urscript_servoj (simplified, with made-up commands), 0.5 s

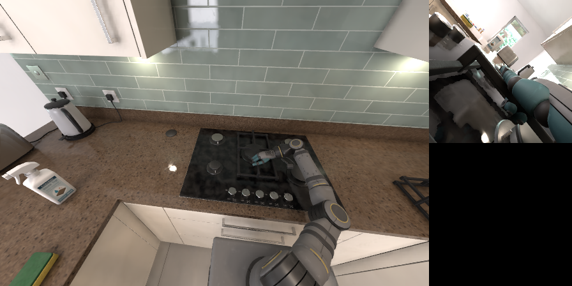R joints 53 101 101 63 -42 89 -86, 527 5 13, -2 44 -90, -11 89 44, 0, tips 52 83 65, 18 42 67, 4 40 64. Torso joints 551. Base. Head 6 43. Camera 24 167 619, 73 8 -68, 11 -99 0
servoj([0.9207, 1.7654, 1.7653, 1.1011, -0.7360, 1.5532, -1.5039])
rq_move(255)
set_thumb([0.052, 0.083, 0.065])
set_index([0.018, 0.042, 0.067])
set_middle([0.004, 0.040, 0.064])
set_torso([0.551])
set_base([0.000, 0.000, 0.0000])
set_head([0.1113, 0.7496])

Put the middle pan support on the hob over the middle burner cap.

servoj([0.8951, 1.7595, 1.7466, 1.0513, -0.7035, 1.5893, -1.4676])
set_thumb([0.054, 0.080, 0.067])
set_index([0.019, 0.043, 0.065])
set_middle([0.004, 0.041, 0.062])
set_base([0.000, 0.000, 0.0001])
